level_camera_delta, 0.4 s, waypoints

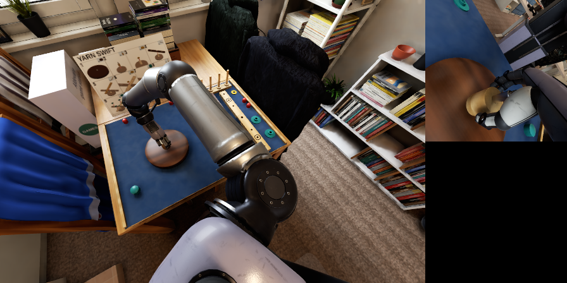R -213 580 347, 0 100 0, 67 0 -75, 44, tips 13 11 104, 20 67 105, 6 68 106, -9 34 56. Base. Head -52 59. Camera 665, 0 86 51, 100 0 0

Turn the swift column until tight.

R500502500500502500491t500505500i500495500m500494500r500500499 B500500501 E500496
